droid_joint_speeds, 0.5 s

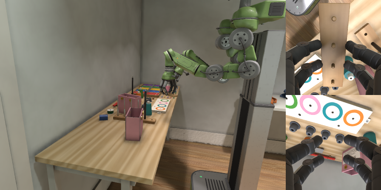R joints -1 -45 70 102 42 -122 -62, 450 -196 223, 47 0 -88, -23 97 -12, 32, tips 18 -24 146, 18 24 146, -18 24 146, -18 -24 146. L joints -20 -21 88 46 61 -149 -55, 460 55 194, 0 0 -100, 73 69 0, 35, tips 18 25 146, 18 -26 146, -18 -25 146, -18 25 146. Torso joints 790. Base. Camera 400 1293 487, 18 -95 -25, -98 -19 2

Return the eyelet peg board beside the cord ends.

[-0.02, 0.00, 0.00, 0.00, -0.01, 0.00, 0.01, 0.74, 0.000, 0.000, 0.000, 0.000, 0.000, 0.000, 0.000, 0.000, 0.000, 0.000, 0.000, 0.000, 0.01, -0.01, 0.00, 0.01, 0.00, 0.00, -0.01, 0.84, 0.000, 0.000, 0.000, 0.000, 0.000, 0.000, 0.000, 0.000, 0.000, 0.000, 0.000, 0.000, 0.000, -0.031, -0.209, -0.023]
